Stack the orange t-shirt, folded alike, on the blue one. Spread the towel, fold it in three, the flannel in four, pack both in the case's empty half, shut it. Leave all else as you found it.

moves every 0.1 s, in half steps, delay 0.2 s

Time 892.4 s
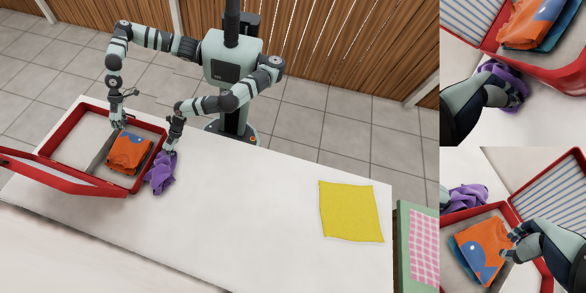C561 R395724406500600500485500401026t513520605i518559605m504559605r489559602e398669498 L442769395500600500560500580000t511464605i518460605m503460605r489462602e516688408

hold
hold
L505498504i497515492
L507484504
L512468502
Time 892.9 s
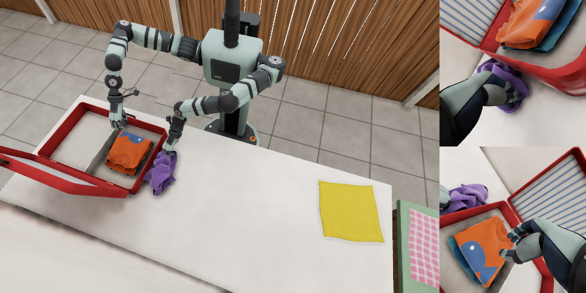C561 R395724406500600500485500401026t513520605i518559605m504559605r489559602e398669498 L443769395500600500560500580000t512458604i518462604m504461605r489462602e516688408

L516456501
L519454500500502500500
L522458499500506500500
L527464496500510500500
L528470497500512500500t501505501i499497501m500497500r500496500
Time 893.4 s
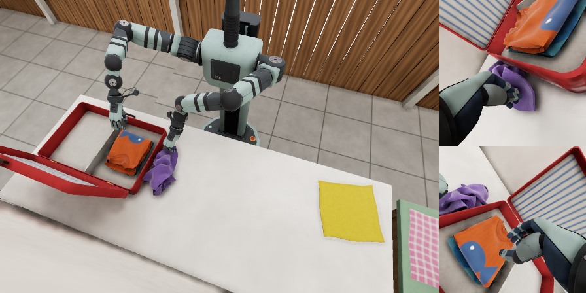C561 R395724406500600500485500401026t513520605i518559605m504559605r489559602e398669498 L446758395500600500561500579000t512458604i518461604m504461606r489462602e520680405

L524476498500512500500
L520484498500510500500
Lt501504500i501498500m499499500
L506498500t500503500i501499500m499499500
hold
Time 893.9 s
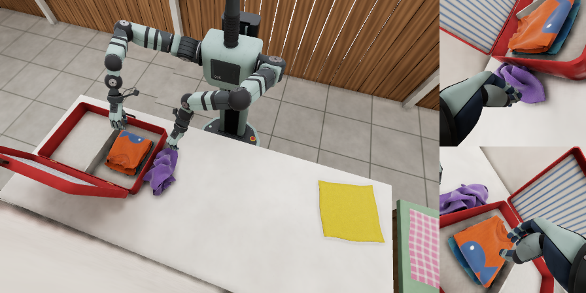C561 R395724406500600500485500401026t513520605i518559606m504559605r489559602e398669498 L451753394500600500568500574000t511460603i518459605m503459605r489458602e527675401

Lt500500499i501500500
L501502503500502500500t500501499m499499500
L499502502499508502500t500508501i502494502m499493502r500494501
L496502501499516502500t499521502i501482503m498485502r500487501
L494502500497522501500t499529501i502476502m498475502r500479500e515506488
L491502501497528501500t500524501i501480501m500483500
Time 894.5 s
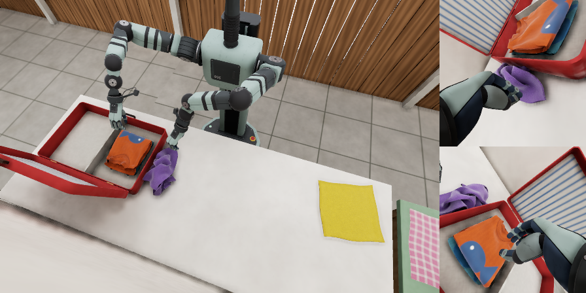C561 R395724406500600500485500401026t513520605i518559605m504559605r489559602e398669498 L451753394500600500571500571000t511462602i520457606m502455606r489455603e528675400

L491502501499530504500t501514500i499486499m501487499
L491504501499532504500i498494499r500494499
L491504501499532504500i497497499m502497499r500495500
L491504501499530504500t501500500i498499499
L491506501499530504500i499500499r500498500
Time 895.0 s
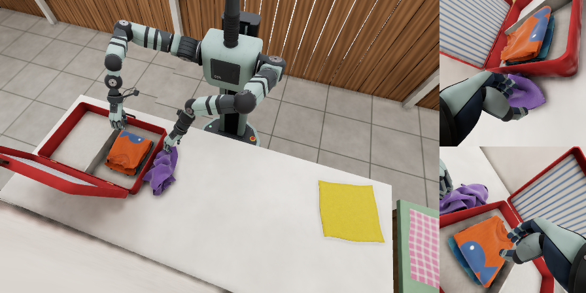C561 R395724406500600500485500401026t513520605i518559605m504559605r489559602e398669498 L448753394498600498587503550044t511489604i520433607m502433606r489435602e532676397

L491508501499532502500t501499500i499501499
L491510501499534502500
L491514501499534504500
L491522501499532504500
L493532502499530504500
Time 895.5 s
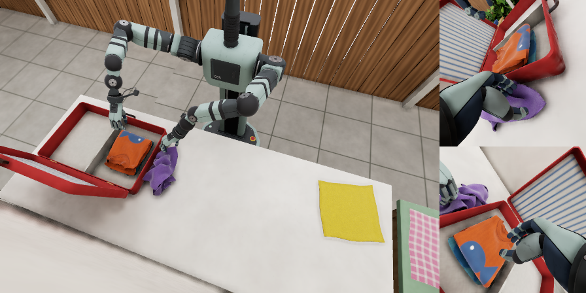C561 R395724406500600500485500401026t513520605i518559605m504559605r489559602e398669498 L445755394495600499597505523043t512489604i518433605m503433606r489432602e534678395

L495536503501520503500
L497538501e494536498
L499536502500502500500
L502536501
L502530501
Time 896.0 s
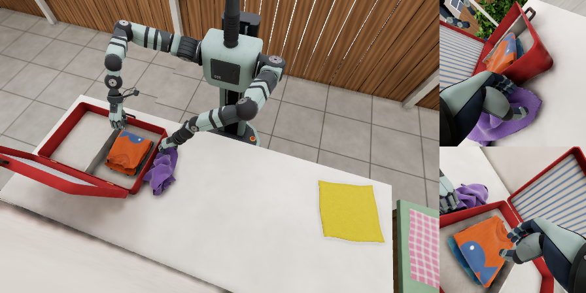C561 R395724406500600500485500401026t513520605i518559606m504559605r489559602e398669498 L443764394493600500600507506043t512489604i518433605m503433606r489432602e533686395

L502524501
L501514503
L503506503
Lt501499501
hold
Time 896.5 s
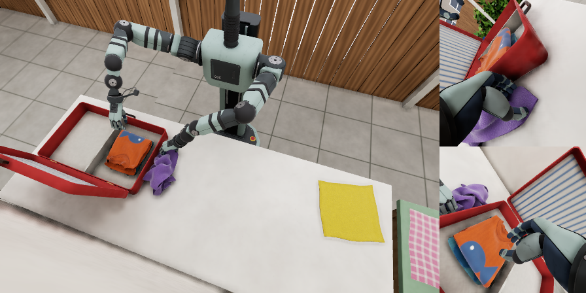C561 R395724406500600500485500401026t513520605i518559606m504559605r489559602e398669498 L443768394493600499600507505044t512489604i518433605m503433606r489433602e532689395

hold
L504510501t501498500i500502500m500502499r500502500
L506514502t501495500i500505500m500506500r500505500
L508514503
L509512503i500505500m500505500r500505500
L508512501t501495500i500505500m500506500r500505500
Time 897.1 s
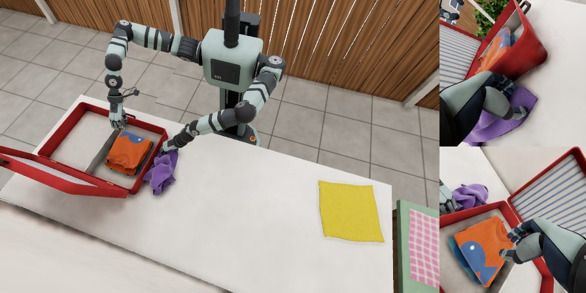C561 R395724406500600500485500401026t513520605i518559606m504559605r489559602e398669498 L443769394493600499600507505037t512487604i518437605m503437606r489436602e532689395

L508512501i500505500m500506500r500505500
L508512503t501496500i500505500m500505500r500505500
L508512503t500496500i500505500m500506500r500505500
L508512503t501496500i500505500m500506500r500505500
L508512501t501496500i500505500m500506500r500505500
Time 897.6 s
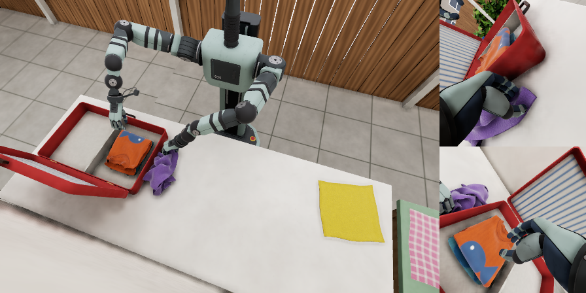C561 R395724406500600500485500401026t513520605i518559605m504559605r489559602e398669498 L444769394494600499600506505026t512483604i518444605m503444606r489443602e533688395

L508512501t501496500i500505500m500506499r500505500
L510512501t501496501i500505500m500506500r500505500
Lt501496501i500505500m500506500r500505500
L508512503t501496500i500506500m500505500r500505500
L508512503t500494500i500506500m500506500r500505500
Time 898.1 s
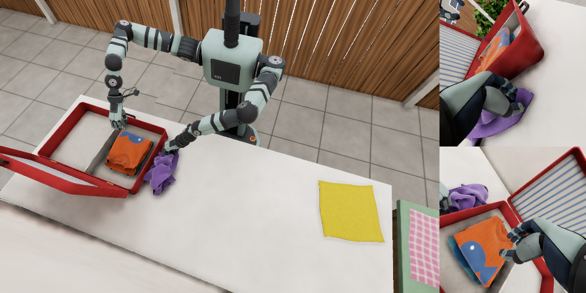C561 R395724406500600500485500401026t513520605i518559605m504559605r489559602e398669498 L445769394493600499600507505014t512478605i518451606m503453606r489451602e535688394

L510512501t501493500i500506500m500506500r500505500
Li500506499m500506500r500506500
Lt501493500i500506498m500506499r500506500
Lt501492498m501504498r500506500
Lt502480494i499511496m501507496
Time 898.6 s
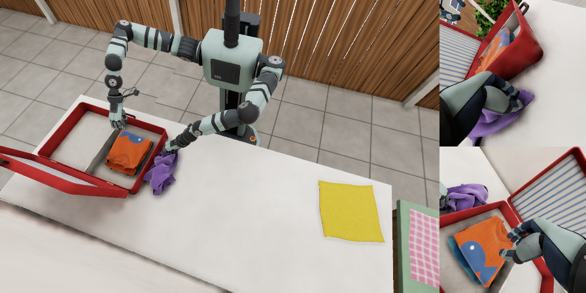C561 R395724406500600500485500401026t513520605i518559605m504559605r489559602e398669498 L446768394493600499600507505004t512475605i518457606m503458607r489458603e535688394

R503500499 Lt504470487i498516492m501510494
Lt504468485i497518491m501511494
hold
Lt504470486
hold
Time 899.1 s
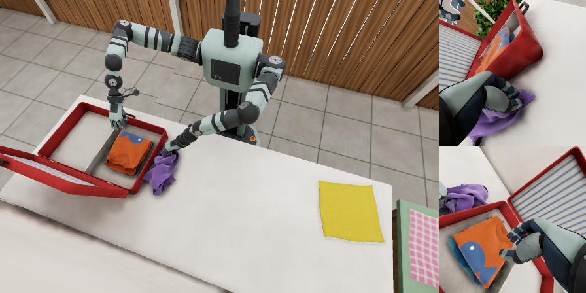C561 R395724406500600500485500401026t513520605i518559606m504559605r489559602e398669498 L446769394493600499600507505001t512472605i518459605m504459606r489461603e535688394

R502502501
L506508500t504470486
R504502499 L515490501
R507500498 L523466499m501511494
R513500498 L534442499
R520498496 L547432497
R525500494 L559442493e562456485
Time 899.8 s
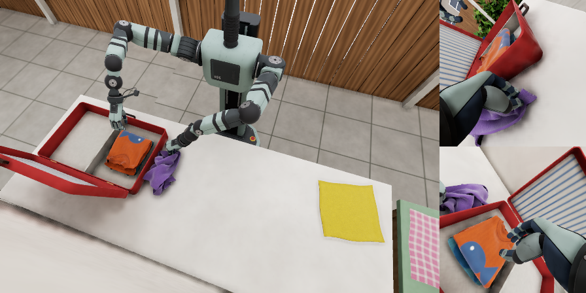C561 R395724406500600500485500401026t513520605i518559605m504559605r489559602e398669498 L449764394493600499600507505000t512472605i518459605m503459606r489461603e540682392

R528500491 L568458487501502498500
R534502488500498500500 L577468484501504498500
R539500486500496500500 L587472481501506498500t504470486
R543500485 L592476478501506496500
R546500484500498500500 L594482477501508496500e585482499
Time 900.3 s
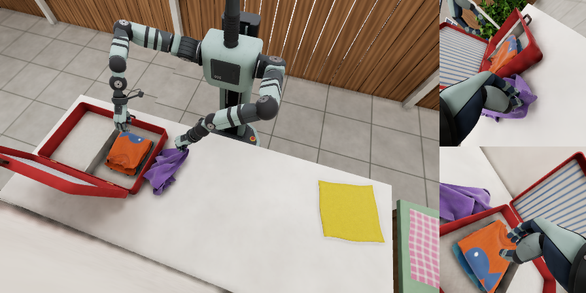C561 R402724403500600500485500401026t513520605i518559605m504559605r489559602e399666494 L466751391494600499600506504000t512471605i518459605m503460606r489462603e558672389

R546502484500496500500 L593490474499508496500e584492501
R544502481 L589496473499506496500
R544500481 L587500472501506496500
R544500483500498500500 L585504472501508498500
R546502482 L587504468499508497500
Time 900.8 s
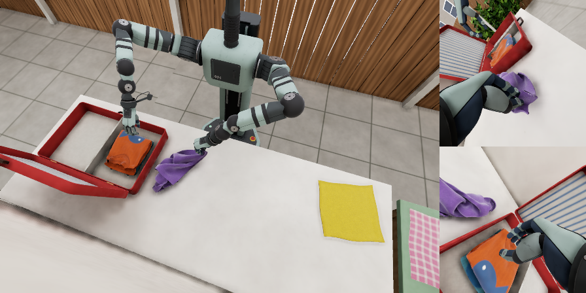C561 R413724398500600500488500401026t513520605i518559605m504559605r489559602e402661487 L489748384497600500600503498000t512471605i518459605m503460606r489462603e579669390

R549502481500498500500 L585504465499508496500
R549500479 L584502465501508496500
R547500480500498500500 L584504465501506498500
R549502481500496500500 L584504463499506497500e552508520
R549500481 L582506462
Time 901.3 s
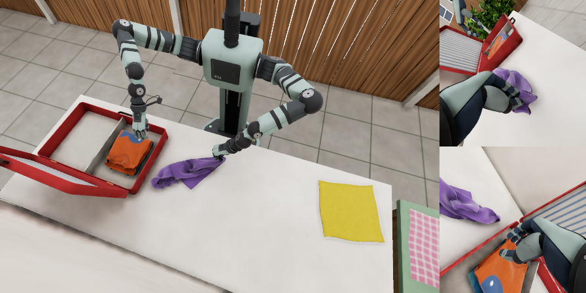C561 R425724392500600500489500401026t513520605i518559606m504559605r489559602e406656478 L511748375499600500600501491000t512471605i518459605m503460606r489462603e596669394

R549502481 L582506462
R547500480498498499500 L582506462
R546500482e518494466 L580508462
R546500482500498500500 L581510460
R546502482 L579514459
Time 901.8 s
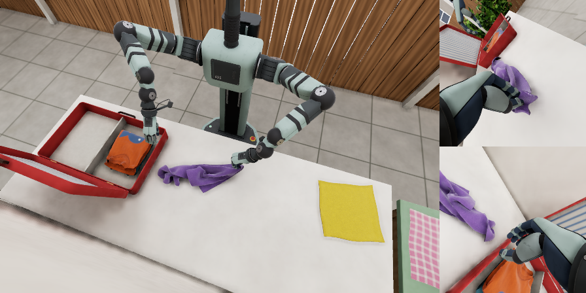C561 R437724387500600500492500400026t513520605i518559606m504559605r489559602e411653469 L533749365500600500599500488000t512471605i518459605m503460606r489462603e607671399

R546502482500496500500 L577514458
R543502485 L570514460
R536500487 L562514466
R528500491500498500500 L549512474
R522502492 L536508480
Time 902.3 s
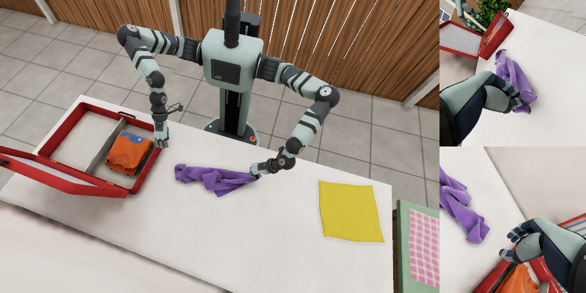C561 R449724382500600500494500400026t513520605i518559605m504559605r489559602e418651461 L552753354500600500599500488000t512471605i518459605m503460606r489462603e610673401

R511502497 L518504489
hold
hold
hold
hold
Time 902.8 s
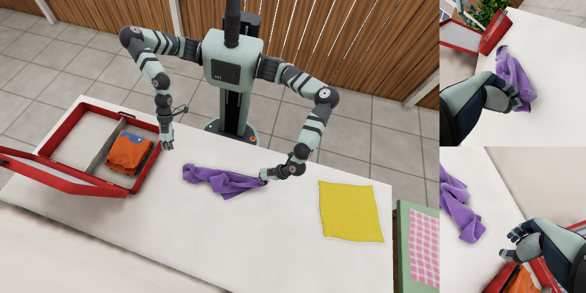C561 R453724380500600500495500400026t513520605i518559606m504559605r489559602e420650459 L559754350500600500599500488000t512471605i518459605m503460606r489462603e610673400

hold
R497502503 L497500503
hold
hold
hold
hold
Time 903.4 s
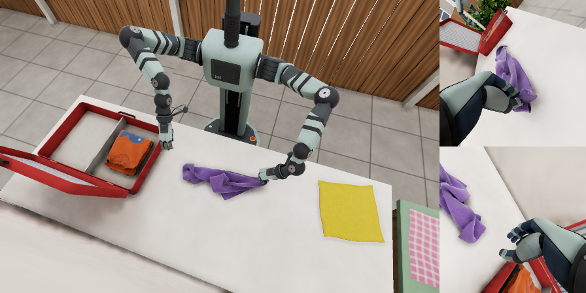C561 R452724380500600500495500400026t513520605i518559606m504559605r489559602e419650459 L558754350500600500599500489000t512471605i518459605m503460606r489462603e610673400

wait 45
L499502504
B500501500
L496500505 B500502500
L492500506 B500504500
L490500505 B501505500
L487502506 B501507500
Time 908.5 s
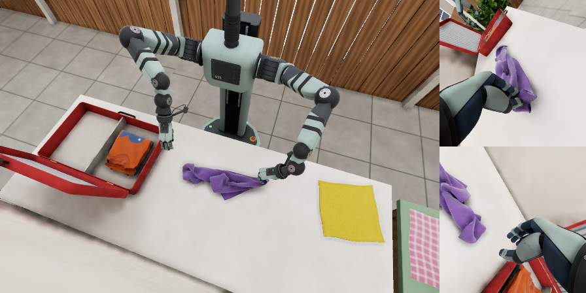C561 R453724380500600500495500400026t513520605i518559605m504559605r489559602e420650459 L558754351500600500599500489000t512471605i518459605m503460606r489462603e611673400

R499502502 L485502508 B501508500
L484502509e501508498 B500509500
L482500511e501506498 B501510500
L479500512 B501512500
L477500511 B501513500
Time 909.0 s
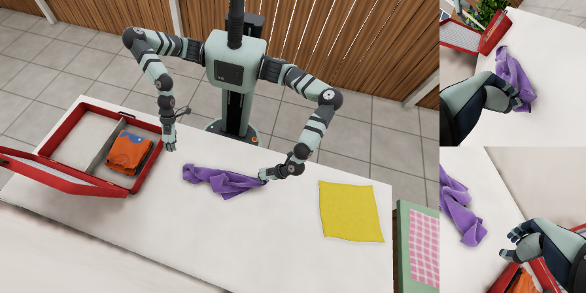C561 R457724378500600500495500400026t513520605i518559605m504559605r489559602e424650457 L558754351500600500599500489000t512471605i518459605m503460606r489462603e614674398

L475502513 B501514500
L474500514 B501514500
L472500516 B501515500
L472502514 B501516500
L470502515 B501517500
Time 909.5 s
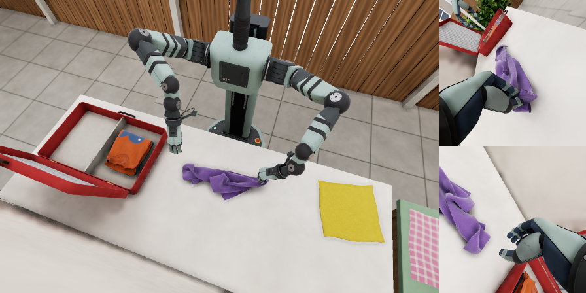C561 R463724375500600500495500400026t513520605i518559605m504559605r489559602e430650454 L558754351500600500599500489000t512471605i518459605m503460606r489462603e620674394

L470502515 B501517500
L470500515 B501517501
L468500514 B502517501
L467500516 B502518500
L467500516 B501518500
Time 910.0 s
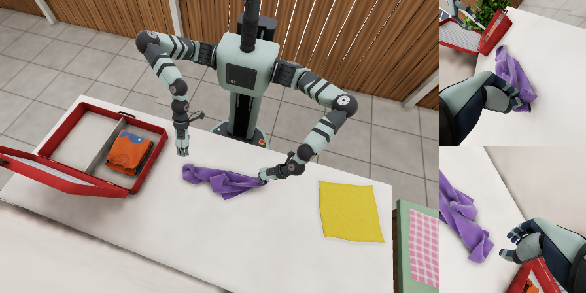C561 R472724371500600500495500400026t513520605i518559605m504559605r489559602e439650450 L558754351500600500599500489000t512471605i518459605m503460606r489462603e625673389

L470500515 B501518500
L471502518 B501517500
L470502515 B501517500
L470502515 B501516500
L472500514 B502515500
